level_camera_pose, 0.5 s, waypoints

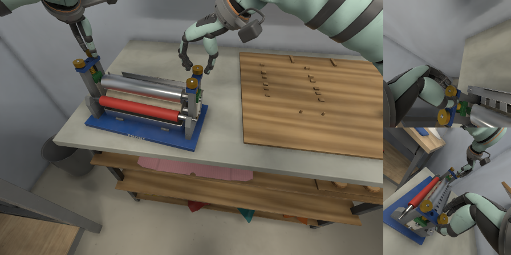R 14 223 349, 0 100 6, -92 -2 38, 30, tips 12 18 104, 18 61 105, 3 61 105. L -253 224 428, 1 100 1, 61 0 -79, 30, tips 13 -18 104, 17 -61 105, 3 -61 105. Base. Head 0 34. Camera 402, 0 78 62, 100 0 0
R503556337500600506408498538030t500500500i500500500m500500500 L437556357501600501561500421030t500500500i500500500m500500500 B500500500 E500500

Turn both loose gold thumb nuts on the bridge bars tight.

R504556338496600504404497472031m500501500 L436557357500600501597500476031
